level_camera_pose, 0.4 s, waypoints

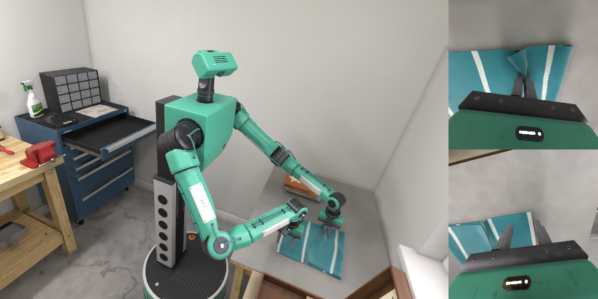R 372 868 769, -1 100 0, -91 -1 40, 48. L 637 916 899, 7 100 -3, 80 -7 -60, 5. Base. Camera 1740, 5 47 88, 99 -10 0
R593717442499600500409499540048 L659729475507600497580493440005 B500500500

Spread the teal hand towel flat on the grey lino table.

R593717442499600500409499540049 L659722475521597491581478445000
